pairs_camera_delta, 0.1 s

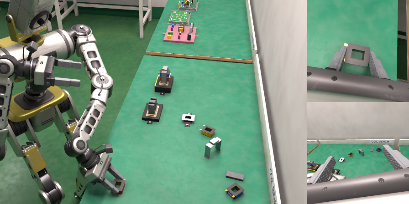R -241 -89 1062, 97 9 23, 15 53 -83, 110. L -130 297 1215, 64 69 33, -20 57 -80, 50. Base. Camera 972, 0 -81 -58

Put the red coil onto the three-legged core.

L: position x=+1 y=-3 z=+0 rotation rx=+0.0 ry=+0.4 rz=+0.3 grip=-8 | base forward=+0 left=+0 turn_left=+0.0
